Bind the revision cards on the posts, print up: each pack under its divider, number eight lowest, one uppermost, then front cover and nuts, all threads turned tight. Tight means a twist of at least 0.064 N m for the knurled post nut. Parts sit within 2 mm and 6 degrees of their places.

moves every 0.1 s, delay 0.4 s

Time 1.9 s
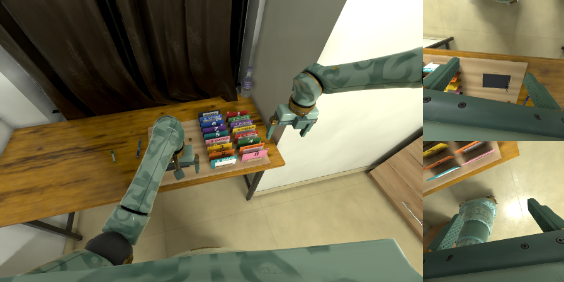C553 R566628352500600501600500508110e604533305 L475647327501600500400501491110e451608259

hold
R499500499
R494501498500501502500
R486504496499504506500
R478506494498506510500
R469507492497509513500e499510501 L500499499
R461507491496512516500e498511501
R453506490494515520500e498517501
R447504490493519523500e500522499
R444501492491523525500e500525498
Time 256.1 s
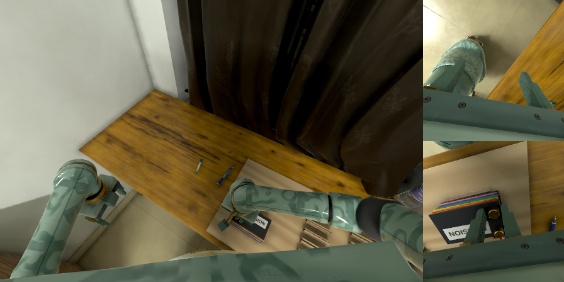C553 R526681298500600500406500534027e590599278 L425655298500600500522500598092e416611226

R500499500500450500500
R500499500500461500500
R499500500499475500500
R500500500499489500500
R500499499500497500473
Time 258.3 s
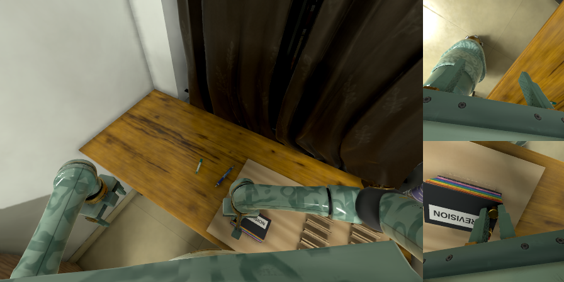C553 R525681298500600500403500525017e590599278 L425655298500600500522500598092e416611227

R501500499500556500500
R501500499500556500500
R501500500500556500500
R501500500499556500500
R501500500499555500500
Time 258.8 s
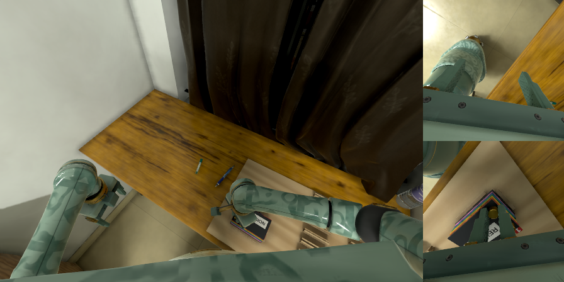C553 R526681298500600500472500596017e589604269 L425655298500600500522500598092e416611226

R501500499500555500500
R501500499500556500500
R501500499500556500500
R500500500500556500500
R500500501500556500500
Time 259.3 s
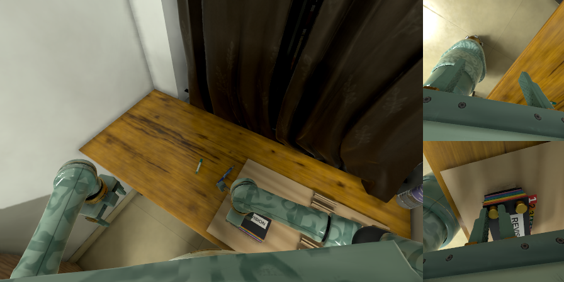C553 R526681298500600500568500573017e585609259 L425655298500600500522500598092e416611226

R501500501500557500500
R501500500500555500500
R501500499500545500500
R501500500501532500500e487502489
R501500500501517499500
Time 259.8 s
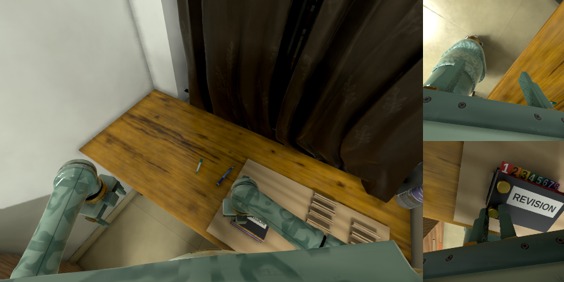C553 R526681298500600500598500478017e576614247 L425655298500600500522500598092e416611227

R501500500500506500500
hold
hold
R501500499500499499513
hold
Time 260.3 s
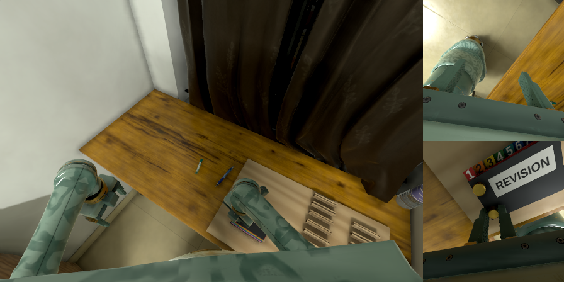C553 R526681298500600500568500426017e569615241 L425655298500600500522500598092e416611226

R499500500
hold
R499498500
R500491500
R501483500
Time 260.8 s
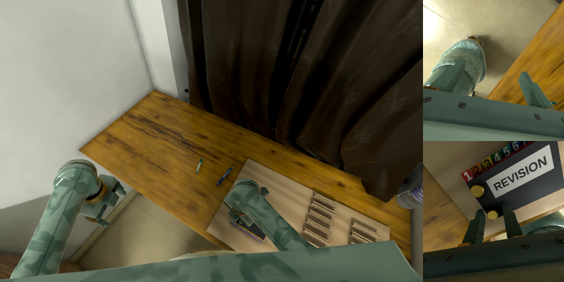C553 R526681298500600500568499426030e569615241 L425655298500600500522500598092e416611227

R506477501500497500500
R514476501500492500530
R527479502500485500500e525497500
R539482503500479500500
R546483504500475500500
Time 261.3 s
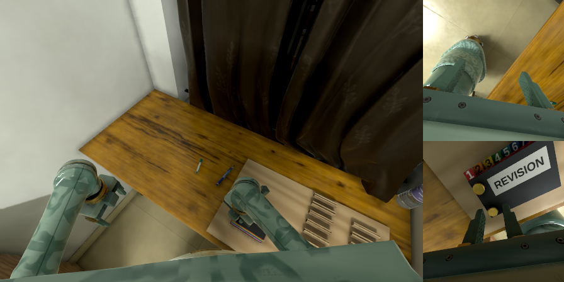C553 R526676298500600500568500427030e569615239 L425655298500600500522500598092e416611227

R546484504499475500500
R535487503499480500500
R523491502500487500500
R512496501500493499500
hold
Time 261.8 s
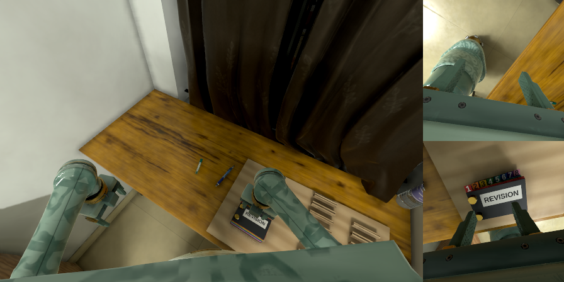C553 R544665300500600500589500454060e587611240 L425655298500600500522500598092e415611226

hold
R500500500
hold
hold
hold
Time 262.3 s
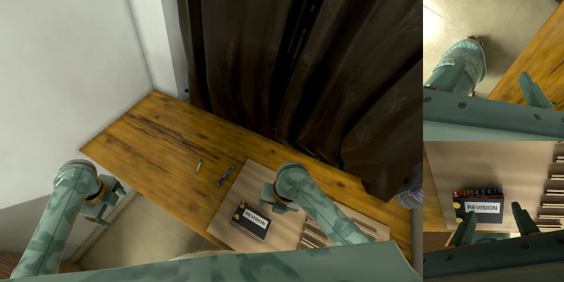C553 R553662300500600500596500470060e594609240 L425655298500600500522500598092e416611227

R501500500
hold
hold
hold
hold
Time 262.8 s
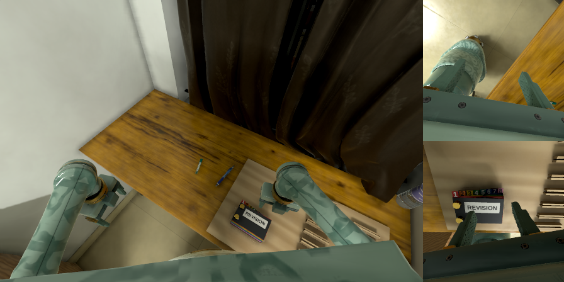C553 R553662300500600500595500470060e594609240 L425655298500600500522500598092e416611226

hold
hold
hold
hold
hold
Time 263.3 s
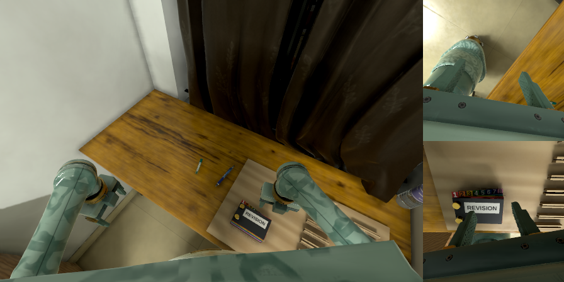C553 R553662301500600500595500470060e594609240 L425655298500600500522500598092e416611226

done
